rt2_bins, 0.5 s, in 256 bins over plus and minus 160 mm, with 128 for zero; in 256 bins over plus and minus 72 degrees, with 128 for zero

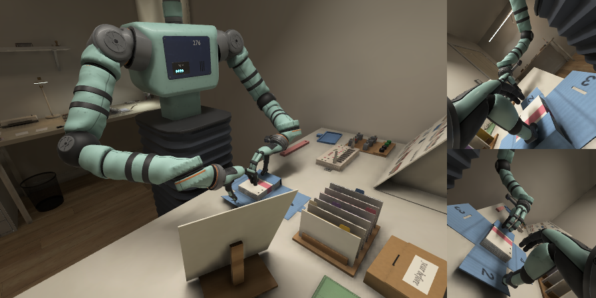R 399 -81 60, 8 41 -91, 18 89 42, 59, tips 13 4 105, 18 76 106, 3 76 106. L 361 31 52, 2 -50 -87, -3 87 -50, 50, tips 13 -7 102, 17 -70 105, 3 -71 105. Base. Camera 749 -455 422, -69 60 -41, 68 73 -6

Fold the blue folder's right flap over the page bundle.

0 128 119 109 138 126 128 64 128 128 128 128 128 128 128 128 128 128 128 128 128 128 128 58 128 128 128 128 128 128 128 128 128 128 128 128
